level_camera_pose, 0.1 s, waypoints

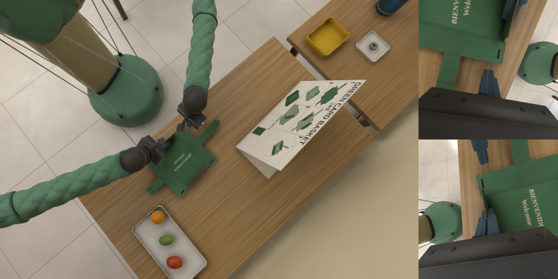R -177 955 134, 37 84 39, 72 0 -69, 1. L -80 948 215, -17 97 -17, -72 0 69, 0. Camera 1759, 0 99 16, 100 0 0
R456739283537584539572500431001 L480737304483597483428500569000

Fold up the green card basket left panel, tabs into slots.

R456739284537584539572500430000 L480739303483597482427500569000
